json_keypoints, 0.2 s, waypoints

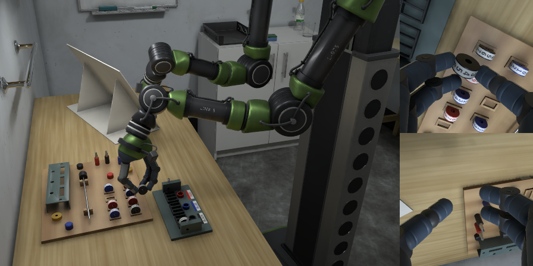R 484 -240 110, 27 19 -95, 3 98 20, 27, tips 0 -23 146, 12 21 146, -12 22 146. L 585 57 82, -4 9 -100, 96 27 -1, 15, tips 0 17 145, 12 -19 147, -12 -11 144. Base. Camera 796 926 710, -36 -81 -47, -92 40 1
{"right": {"points": [452.3, -262.0, 223.5, 483.7, -262.8, 105.3, 485.0, -216.7, 114.8], "thumb": [0.0, -22.6, 145.5], "index": [11.5, 21.3, 146.3], "middle": [-11.5, 21.6, 146.4]}, "left": {"points": [589.2, 46.0, 201.9, 601.6, 61.3, 82.2, 567.9, 51.8, 82.7], "thumb": [0.0, 17.0, 144.6], "index": [11.5, -18.8, 146.5], "middle": [-11.5, -11.4, 144.2]}, "base": [0.0, 0.0, 0.000]}

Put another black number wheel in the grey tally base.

{"right": {"points": [452.4, -261.9, 223.5, 483.8, -263.1, 105.3, 485.2, -216.6, 114.7], "thumb": [0.0, -22.9, 145.6], "index": [11.5, 21.1, 146.6], "middle": [-11.5, 21.3, 146.6]}, "left": {"points": [542.4, 83.3, 192.0, 543.9, 112.4, 75.1, 524.4, 106.8, 75.3], "thumb": [0.0, 12.1, 142.6], "index": [11.5, -9.2, 143.6], "middle": [-11.5, -11.7, 144.2]}}
